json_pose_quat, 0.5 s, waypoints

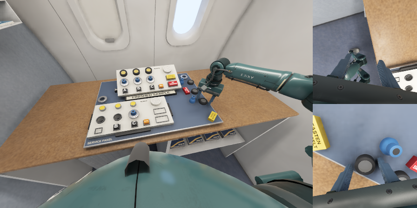R 499 -337 39, 0 0 -100, 66 75 0, 58. L 239 439 197, 0 0 -100, 92 -40 0, 60. Base. Head -7 47. Camera 108 -10 468, 68 -9 -73, -13 -99 0
{"right": {"position": [0.499, -0.337, 0.039], "rotation": [0.001, 0.351, 0.936, 0.002], "gripper": 0.058}, "left": {"position": [0.239, 0.439, 0.197], "rotation": [0.002, -0.837, -0.547, 0.000], "gripper": 0.060}, "base": [0.000, 0.000, 0.000], "head": [-0.127, 0.821]}

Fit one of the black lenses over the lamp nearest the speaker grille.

{"right": {"rotation": [0.004, 0.346, 0.938, 0.004], "gripper": 0.034}, "left": {"position": [0.239, 0.439, 0.196], "rotation": [0.003, -0.836, -0.548, -0.002]}}
